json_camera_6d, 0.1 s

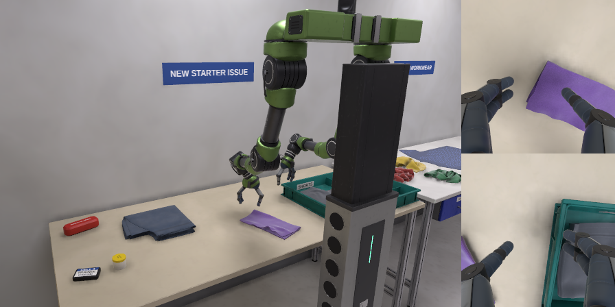R 309 155 1923, -7 92 39, 75 -20 62, 79, tips 0 -49 146, 12 47 147, -12 47 147. L 101 253 1755, -2 93 37, 94 14 -30, 77, tips 0 47 146, 12 -46 146, -12 -48 147. Base. Camera 815, 0 -96 -28
{"right": {"position": [0.309, 0.155, 1.923], "rotation": [-0.652, -0.338, 0.678, 0.754, -0.203, 0.625], "gripper": 0.079, "thumb": [0.000, -0.049, 0.146], "index": [0.012, 0.047, 0.147], "middle": [-0.012, 0.047, 0.147]}, "left": {"position": [0.101, 0.253, 1.755], "rotation": [0.335, -0.338, 0.880, 0.942, 0.145, -0.303], "gripper": 0.077, "thumb": [0.000, 0.047, 0.146], "index": [0.012, -0.046, 0.146], "middle": [-0.012, -0.048, 0.147]}, "base": [0.000, 0.000, 0.000]}

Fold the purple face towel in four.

{"right": {"position": [0.309, 0.155, 1.923], "rotation": [-0.653, -0.339, 0.678, 0.754, -0.202, 0.625], "gripper": 0.079, "thumb": [0.000, -0.049, 0.146], "index": [0.012, 0.047, 0.147], "middle": [-0.012, 0.047, 0.147]}, "left": {"position": [0.103, 0.268, 1.748], "rotation": [0.483, -0.277, 0.830, 0.875, 0.119, -0.470], "gripper": 0.068, "thumb": [0.000, 0.043, 0.146], "index": [0.012, -0.041, 0.146], "middle": [-0.012, -0.041, 0.147]}, "base": [0.000, 0.000, 0.000]}
